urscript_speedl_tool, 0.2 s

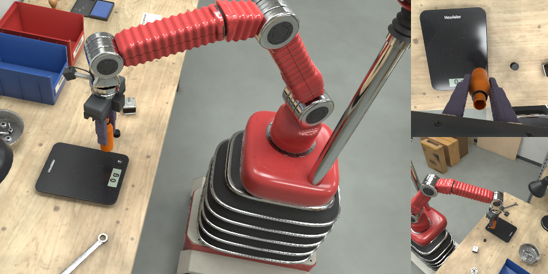R -129 914 742, 0 100 0, 32 0 95, 35. Camera 1039, 11 76 64, 99 -15 0

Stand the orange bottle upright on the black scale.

speedl(in_tool([0.106, -0.192, 0.007, 0.00, 0.00, 0.00]), a=5)
rq_move(194)
